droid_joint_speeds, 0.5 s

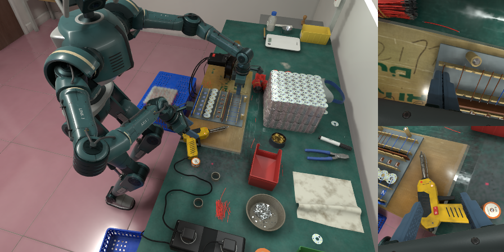R joints 78 58 -99 130 40 -55 59, 438 -138 101, 55 31 -78, 48 -87 -1, 62. L joints 80 24 -95 49 89 -76 21, 610 229 30, 1 0 -100, -7 -100 0, 0. Torso joints 340. Base. Camera 550 -822 868, -12 67 -73, 98 19 1

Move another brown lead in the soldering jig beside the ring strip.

[0.01, 0.00, 0.00, 0.00, 0.01, 0.00, 0.00, 0.43, 0.10, 0.40, -0.10, 1.04, -0.17, 0.08, 0.67, 0.98, -0.003, 0.000, 0.000, 0.000]
